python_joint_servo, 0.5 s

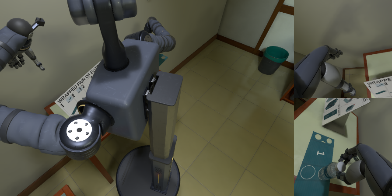R joints -25 56 47 59 91 -97 -103, 240 -667 157, 0 0 -100, 60 80 0, 23, tips 15 27 124, 24 65 125, 6 64 125, -10 43 56, -22 42 51. L joints 106 16 -81 102 71 -97 84, 509 -24 488, 0 0 -100, -100 0 0, 96, tips 15 12 123, 21 -106 124, 4 -106 125, -13 -107 122, -28 -104 102. Torso joints 838. Base. Camera -196 368 981, 24 -58 -78, -94 -33 -5
right.servo_j([-0.439, 0.980, 0.820, 1.024, 1.594, -1.689, -1.804])
right.gripper.move(0.023)
right.move_thumb(0.015, 0.027, 0.124)
right.move_index(0.024, 0.065, 0.125)
right.move_middle(0.006, 0.064, 0.125)
right.move_ring(-0.010, 0.043, 0.056)
right.move_little(-0.022, 0.042, 0.051)
left.servo_j([1.845, 0.277, -1.419, 1.787, 1.230, -1.687, 1.462])
left.gripper.move(0.096)
left.move_thumb(0.015, 0.012, 0.123)
left.move_index(0.021, -0.106, 0.124)
left.move_middle(0.004, -0.106, 0.125)
left.move_ring(-0.013, -0.107, 0.122)
left.move_little(-0.028, -0.104, 0.102)
torso.move(0.838)
base.move(0.000, 0.000, 0.000)

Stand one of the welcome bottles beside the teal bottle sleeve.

right.servo_j([-0.431, 0.976, 0.808, 1.016, 1.590, -1.683, -1.812])
right.gripper.move(0.008)
right.move_thumb(0.016, 0.043, 0.119)
right.move_index(0.022, 0.055, 0.122)
right.move_middle(0.006, 0.057, 0.122)
right.move_little(-0.021, 0.042, 0.051)
